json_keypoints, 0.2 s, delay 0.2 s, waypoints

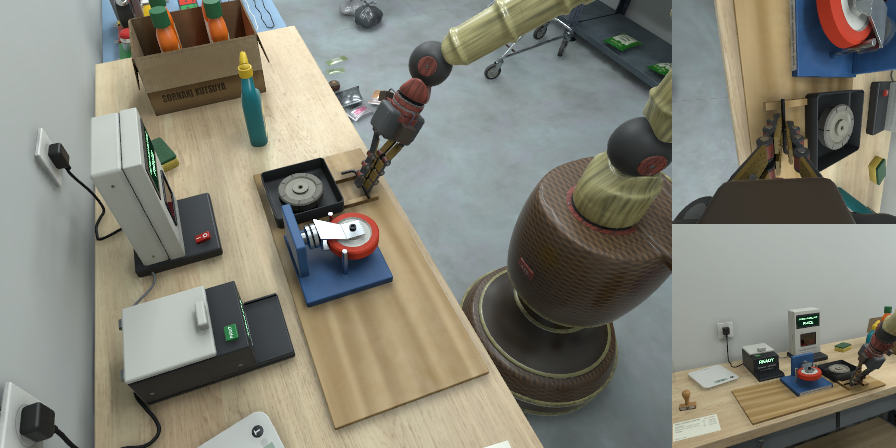R 612 -163 39, 51 7 -86, 86 -2 51, 5. Camera 890 508 754, -19 -61 -77, -94 33 -3
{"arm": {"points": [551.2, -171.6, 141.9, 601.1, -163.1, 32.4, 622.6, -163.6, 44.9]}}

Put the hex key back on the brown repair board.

{"arm": {"points": [551.3, -170.9, 136.0, 603.2, -163.2, 27.6, 620.5, -163.4, 37.7]}}
